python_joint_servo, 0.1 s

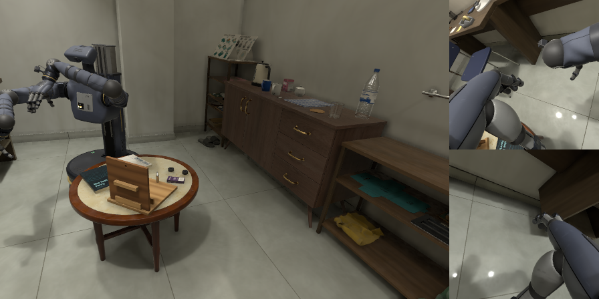R joints 90 8 -99 63 69 -104 129, 627 -101 546, -4 6 -100, 25 -97 -6, 96, tips 15 -36 106, 21 130 107, 4 130 108, -13 131 105, -30 123 86. L joints 114 35 -78 113 82 -98 77, 478 88 809, 0 0 -100, -100 0 0, 96, tips 15 12 123, 21 -106 124, 4 -106 125, -13 -107 122, -28 -104 102. Torso joints 297. Base. Camera 1394 1289 1199, -89 -22 -41, -28 96 9
right.servo_j([1.565, 0.146, -1.734, 1.104, 1.207, -1.815, 2.245])
right.gripper.move(0.096)
right.move_thumb(0.015, -0.036, 0.106)
right.move_index(0.021, 0.130, 0.107)
right.move_middle(0.004, 0.130, 0.108)
right.move_ring(-0.013, 0.131, 0.105)
right.move_little(-0.030, 0.123, 0.086)
left.servo_j([1.998, 0.606, -1.369, 1.970, 1.436, -1.709, 1.337])
left.gripper.move(0.096)
left.move_thumb(0.015, 0.012, 0.123)
left.move_index(0.021, -0.106, 0.124)
left.move_middle(0.004, -0.106, 0.125)
left.move_ring(-0.013, -0.107, 0.122)
left.move_little(-0.028, -0.104, 0.102)
torso.move(0.297)
base.move(0.000, 0.000, 0.000)

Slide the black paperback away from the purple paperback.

right.servo_j([1.566, 0.147, -1.734, 1.107, 1.206, -1.815, 2.246])
right.move_thumb(0.015, -0.037, 0.106)
right.move_little(-0.031, 0.125, 0.083)
base.move(0.001, 0.000, 0.129)
